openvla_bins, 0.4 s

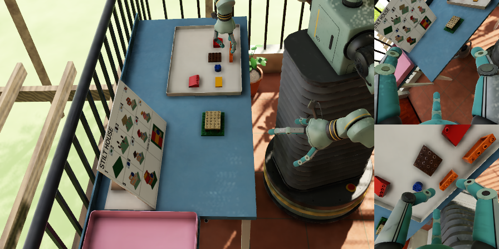R 178 -371 1922, 9 65 75, 99 -10 -3, 61, tips 0 -12 147, 45 26 147, -45 26 147. L 327 46 1315, -61 18 77, 49 -68 55, 142, tips 0 82 147, 71 -41 147, -71 -41 147. Base. Camera 1332, -9 -65 -76

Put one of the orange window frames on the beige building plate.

131 134 149 129 136 138 111 128 128 128 128 128 128 128 128 128 128 128 128 128 128 128 255 128 128 128 128 128 128 128 128 128 128 128 128
